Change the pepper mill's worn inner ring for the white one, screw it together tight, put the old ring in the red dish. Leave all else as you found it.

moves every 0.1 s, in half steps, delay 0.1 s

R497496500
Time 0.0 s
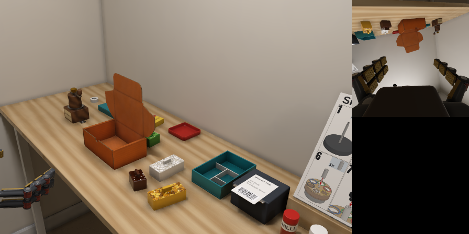C525 R420602401533508594408482534132e384493342

B502499500
B509496500
B518492500
B527488500
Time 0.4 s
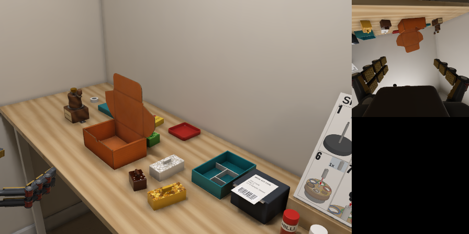C525 R421601402534508594408482534132e386493343

B534485501
B540482501
B544480501
B547479500
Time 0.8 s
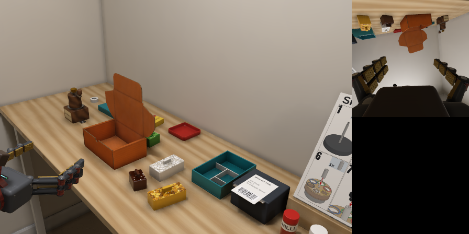C525 R435602412533508594408482534132e397493353

B547479500
B545480501
B542482501
B536484500
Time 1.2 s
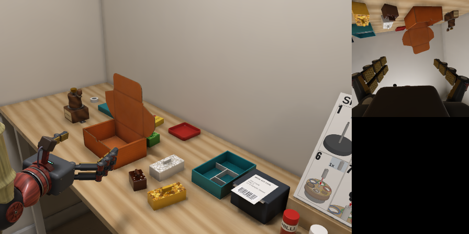C525 R452602426533508594408482534132e414493366

B529487500
B521491501
B512495500
hold
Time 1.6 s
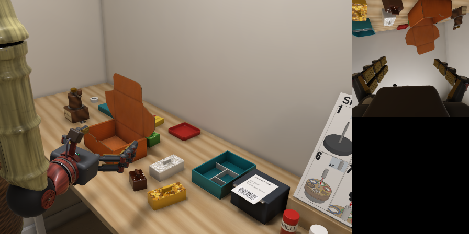C525 R461602434533508594408482534132e424493374

hold
hold
hold
hold
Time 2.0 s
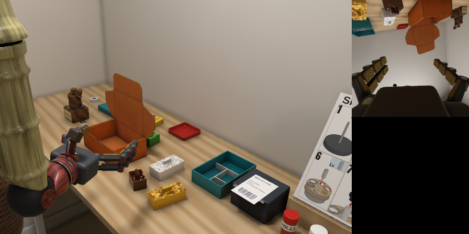C525 R461601433533508594408482534132e425493375

R488494520499492506460
R476488540499482511460
R466486559496474517460
R464486566494472521500
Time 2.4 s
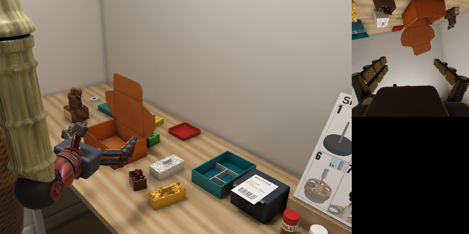C525 R458601439525510596406477526132e426491378

R463486569492470522500
R464488566491468523460
R466486562489468522460
R465488558488468520460
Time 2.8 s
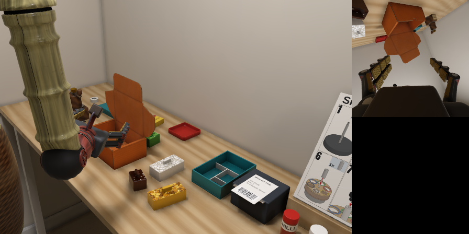C525 R451599453501519598408462508111e429485390

R466488556485470520460
R466490556482472520460
R466490556481472518460
R466490556480472517461
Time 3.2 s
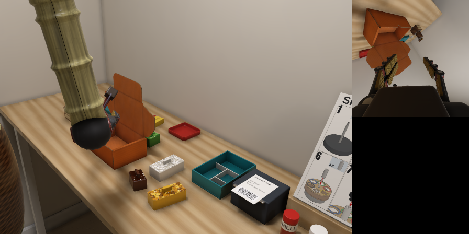C525 R444597466476529593414449494074e429479404

R468490555477472516500
R468490555476472515500
R466492554475474513500
R466492554473476512500
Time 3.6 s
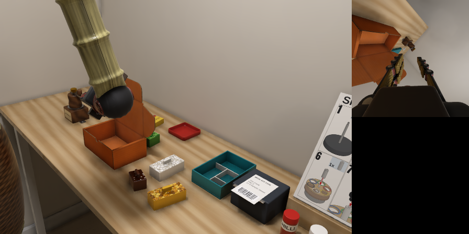C525 R438596478454540580423438487040e428473419

R468492555471476509500
R469492554471476506500
R468492555470478504500
R466494556469478500500
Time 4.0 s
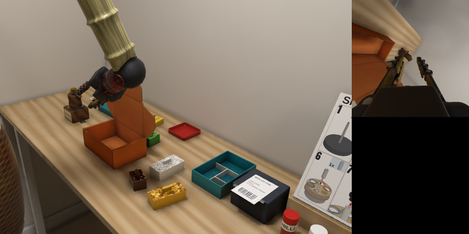C525 R431595489439552560429430488040e424469433

R467494558467478498500
R466494559468480495500
R466496562468482493500
R466494562467484488500
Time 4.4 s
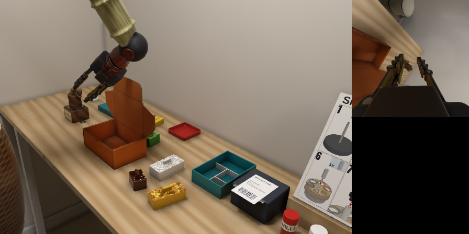C525 R425595502433565536429430495040e417466447

R464494563469484484500
R464496566471484480500
R462498570472486479500
R462498573474488475500
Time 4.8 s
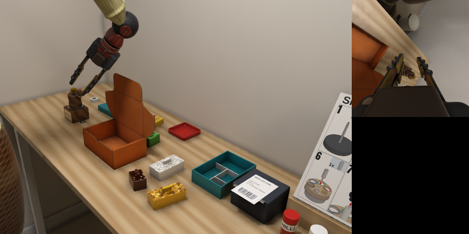C525 R418594516439578512421439501040e407463460

R460500577479490471500
R460500580482490468500
R456502585486492465500
R456504591491492464500
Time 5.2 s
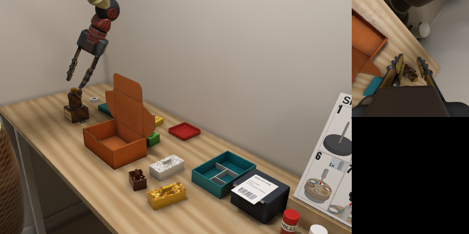C525 R409595533457590494410457503040e395462472

R454508595498494463500
R454512598504496463500
R452516599508496465500
R454520598511496470500
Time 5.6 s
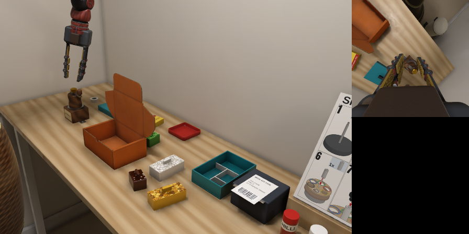C525 R399598554483598491401483500040e382463483

R462524583512498477500
R471524565513500484500
R483516540511500491500
R493508516506500495500
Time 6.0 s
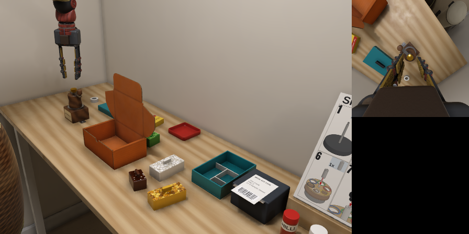C525 R391603571499600498400499497040e373468491

R499506508
R495508509
R495506509
R498502504
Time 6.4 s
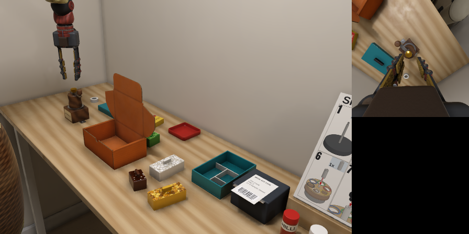C525 R390605574500600499400500497040e371470494

hold
hold
R501496494
hold
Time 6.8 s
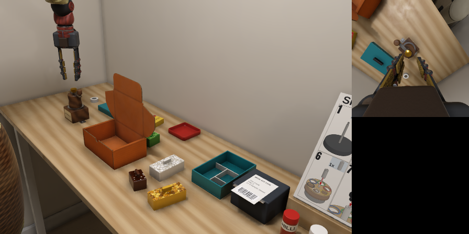C525 R390605575500600500400500497040e371470494

R500498497
hold
R502496496
R502494496
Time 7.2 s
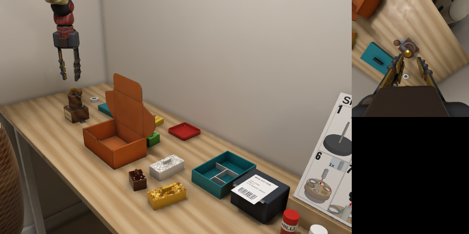C525 R390606575500600500400500497040e371471494

hold
hold
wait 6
R501494494
hold
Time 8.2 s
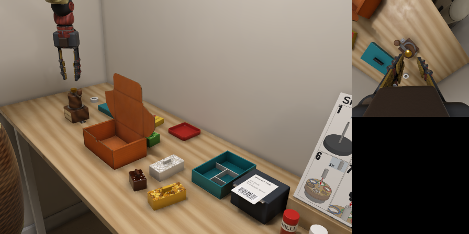C525 R390605574500600500400500497040e371470494

hold
hold
R507508489500500500496
R512518483500502500500
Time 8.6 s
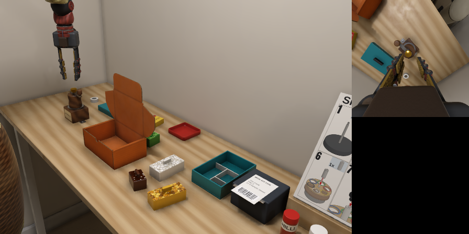C525 R390605574500600500400500497040e371470494

R512534483
R508540488501504502500
R503538495
R500526497
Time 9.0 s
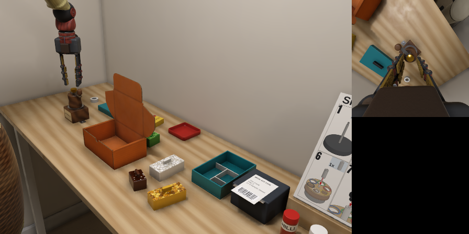C525 R392612572500600499400500499036e373473496

R500516497
R501508494
hold
R502498496
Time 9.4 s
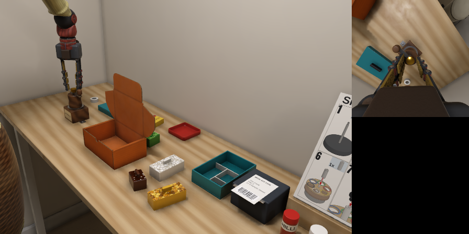C525 R392617572499600500400499499036e374475497

R503496497502500499464
hold
R500496497
hold
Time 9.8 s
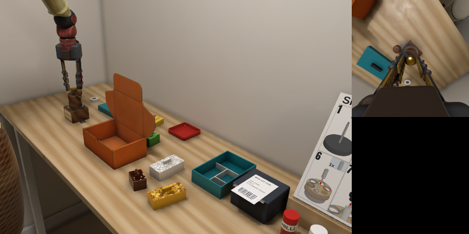C525 R392617572500600500400500499036e374475497

hold
hold
hold
hold
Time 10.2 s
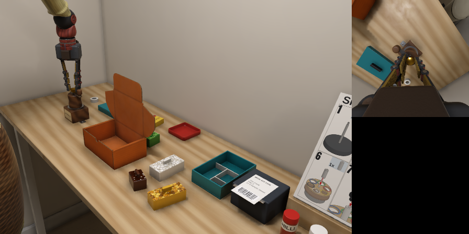C525 R392617572500600500400500500026e373475497

hold
hold
R500496497500454500500
R500496497500408500500
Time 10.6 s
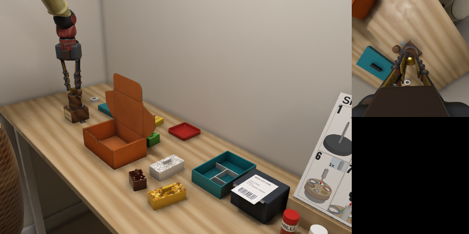C525 R392617572500600500400500500025e374475497

R500496497500388500500
R500496497500386500500
R500496497500386500500
R499496496500388500500
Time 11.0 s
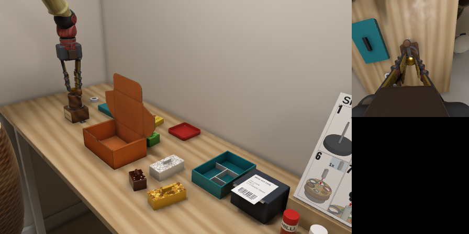C525 R392617572500600500426500433025e373475497

R499496496501388502500
R499496496501386502500
R498496494501386502500
R498496494500386500500
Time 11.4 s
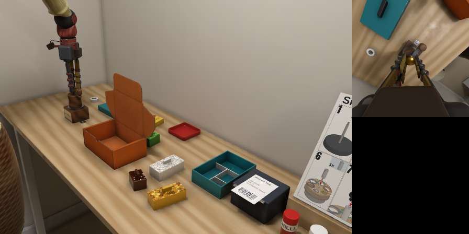C525 R392617572500600500499500400025e373475497

R498496494500388500500
R499496493498388501500
R498496491498386501500
R498496491498386501500
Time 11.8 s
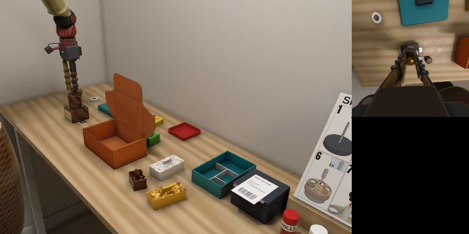C525 R392617572501600500573500431025e373475497

R498496491498386501500
R500496490498388501500
R500496490498388501500
R501496492498386501500
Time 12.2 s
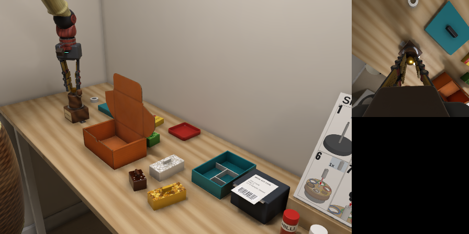C525 R392617572500600501600499507025e373475497

R501496492498386501500
R502496490498388501500
R502496490497388500500
R502496490499386498500
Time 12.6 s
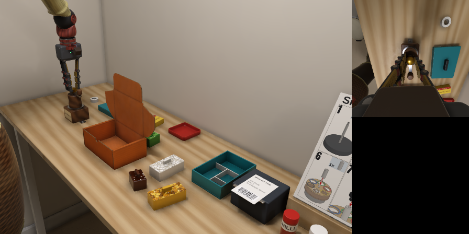C525 R391617572500600501563500578025e373475497

R504496492499386498500
R504496492500388500500
R504496492500388500500
R504496492500386500510
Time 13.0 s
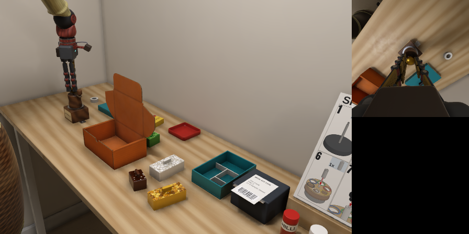C525 R391617572500600501486499599025e373475497

R503496495500386500509
R503496495500394500500
R503496495502432499500
Re503504516
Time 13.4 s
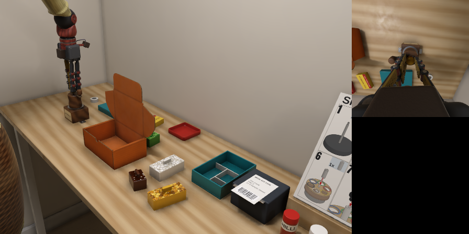C525 R391617572499600500419500558025e373476497

hold
R502496499500500500500
hold
hold
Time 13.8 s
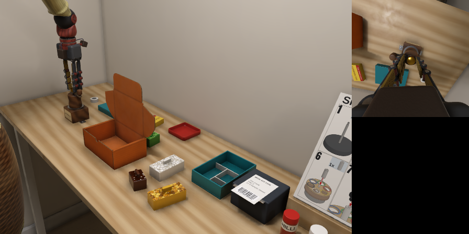C525 R392617572500600500412500548034e374475497

hold
hold
R500498497500546500500
R500498497500592500500
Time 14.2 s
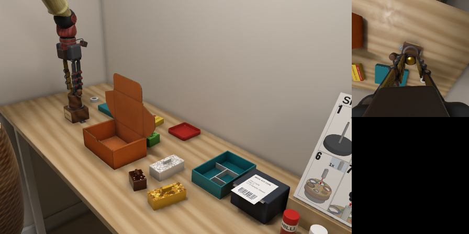C525 R392617572500600500414500551034e373475497

R500496497500612500500
R500496497500614500500
R502496496500614500500
R502496496500614500500
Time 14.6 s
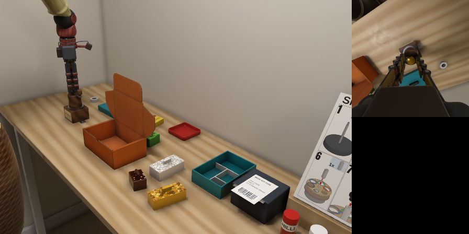C525 R392617572500600500477500597034e373475497

R500496497500612500500
R500496497500612500500
R500496497500614500500
R500496497500614500500
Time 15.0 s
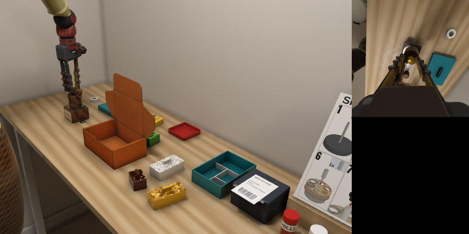C525 R392617572500600500556500583034e373475497

R500496497498614501500
R500496497498614501500
R503496497500612500500
R502498496500612500500
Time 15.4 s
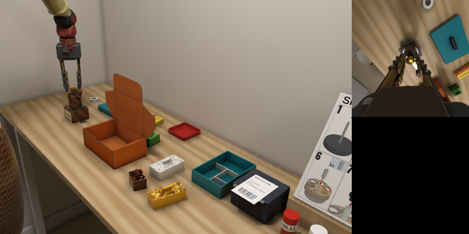C525 R392617572500600500599500515034e373475497

R500496497500614500500
R500496497500614500500
R500496497500612500500
R500496497500612500500
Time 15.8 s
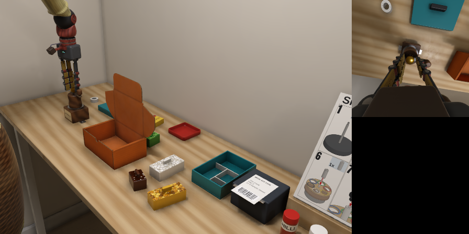C525 R392617572500600500578500437034e373475497

R500496497500614500500
R500496497500614500500
R502496496500614500500
R502496496500614500500
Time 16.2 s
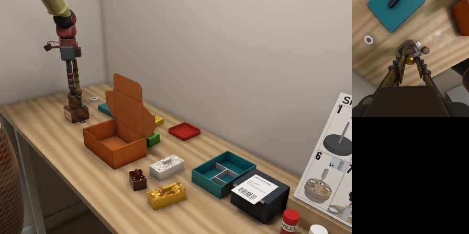C525 R392617572500600500507500400034e373475497

R500496497500612500500
R500496497500612500500
R500496497500614500500
R502498496500614500466
